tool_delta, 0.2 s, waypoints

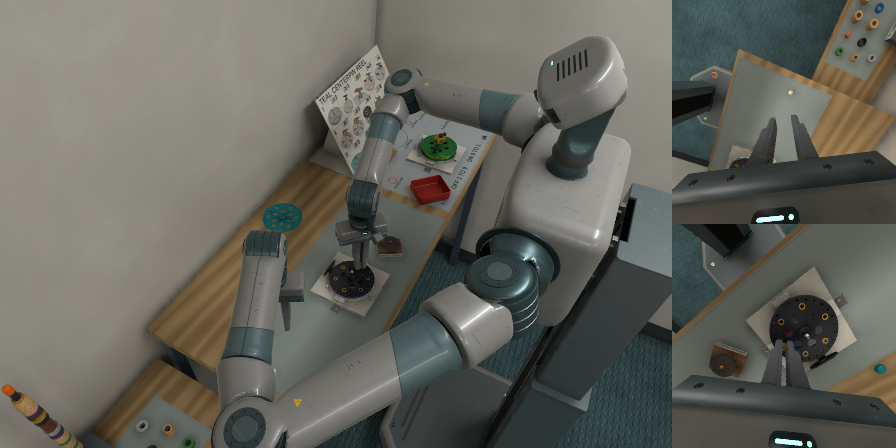R 60 1089 856, 0 100 0, -96 0 -27, 7. L -134 958 583, 0 100 0, -100 0 -2, 27. Base. Camera 1139, 0 73 68, 100 1 0

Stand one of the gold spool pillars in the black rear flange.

R500500499500500500507 L500500500500500500500 B500500500
